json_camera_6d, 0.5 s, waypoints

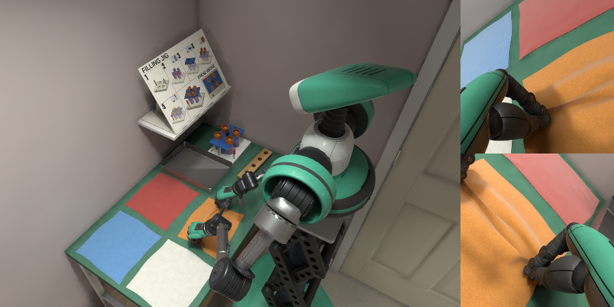R -29 250 1531, -3 75 66, -97 -18 15, 0, tips 15 47 124, 23 47 125, 7 57 127, -10 42 56, -22 42 51. L -129 356 1425, -1 68 73, 94 25 -22, 0, tips 13 -46 124, 23 -45 124, 7 -57 125, -10 -42 56, -22 -42 51. Base. Camera 1273, 1 -71 -70
{"right": {"position": [-0.029, 0.250, 1.531], "rotation": [-0.228, 0.642, -0.732, -0.973, -0.176, 0.149], "gripper": 0.000, "thumb": [0.015, 0.047, 0.124], "index": [0.023, 0.047, 0.125], "middle": [0.007, 0.057, 0.127], "ring": [-0.010, 0.042, 0.056], "little": [-0.022, 0.042, 0.051]}, "left": {"position": [-0.129, 0.356, 1.425], "rotation": [0.331, -0.686, 0.647, 0.943, 0.247, -0.221], "gripper": 0.000, "thumb": [0.013, -0.046, 0.124], "index": [0.023, -0.045, 0.124], "middle": [0.007, -0.057, 0.125], "ring": [-0.010, -0.042, 0.056], "little": [-0.022, -0.042, 0.051]}, "base": [0.000, 0.000, 0.000]}

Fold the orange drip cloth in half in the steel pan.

{"right": {"position": [-0.029, 0.231, 1.513], "rotation": [-0.228, 0.642, -0.732, -0.973, -0.176, 0.149], "gripper": 0.000, "thumb": [0.018, 0.076, 0.110], "index": [0.019, 0.033, 0.118], "middle": [0.005, 0.038, 0.117], "ring": [-0.010, 0.043, 0.056], "little": [-0.021, 0.040, 0.052]}, "left": {"position": [-0.129, 0.337, 1.406], "rotation": [0.331, -0.687, 0.647, 0.944, 0.244, -0.223], "gripper": 0.000, "thumb": [0.019, -0.076, 0.109], "index": [0.019, -0.033, 0.118], "middle": [0.005, -0.042, 0.117], "ring": [-0.010, -0.043, 0.056], "little": [-0.021, -0.042, 0.051]}, "base": [0.000, 0.000, 0.000]}
